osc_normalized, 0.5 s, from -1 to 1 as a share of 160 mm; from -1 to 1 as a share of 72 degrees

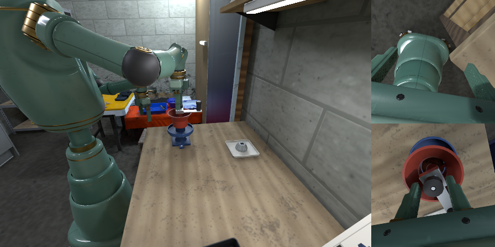R 416 -304 198, 0 0 -100, 68 73 0, 42. L 348 -22 55, 0 0 -100, 0 -100 0, 110. Base. Camera 46 -913 473, 49 74 -46, 83 -56 -3

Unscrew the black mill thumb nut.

[-0.001, -0.002, 0.001, -0.001, 0.004, -0.009, 0.73, 0.000, 0.000, 0.000, 0.000, 0.000, 0.000, -1.00, 0.000, 0.000, 0.000]
